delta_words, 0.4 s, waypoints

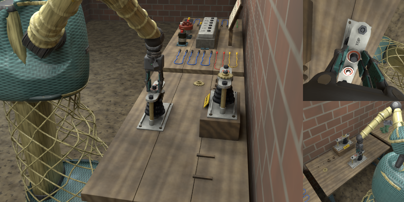R -2 619 1393, -1 100 1, -98 -1 22, 39. Base. Camera 784, -1 44 90, 100 3 0

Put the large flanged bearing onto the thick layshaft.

R left 1 down 6 tipaway 0 close 14 B500500500
